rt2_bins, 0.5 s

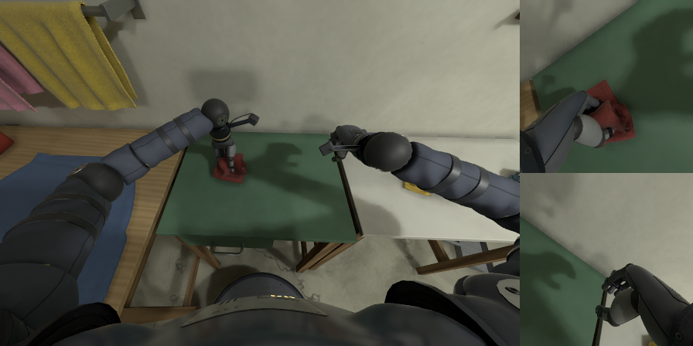R 491 -255 932, 26 -3 -97, 96 -10 26, 31, tips 15 24 124, 21 70 125, 4 70 125, -12 71 122, -27 73 110. L 524 71 828, -54 -4 -84, -84 -6 54, 12, tips 15 -36 124, 21 -63 126, 4 -63 125, -13 -61 122, -27 -63 110. Base. Head -3 54. Camera 123 -4 1344, 59 -4 -81, -6 -100 0

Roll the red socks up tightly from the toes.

0 128 128 128 128 128 128 172 128 128 128 128 128 128 128 128 128 128 128 128 128 128 128 139 129 130 131 79 128 168 128 135 128 128 122 128 128 122 128 128 121 128 128 122 128 128 128 128 128 128
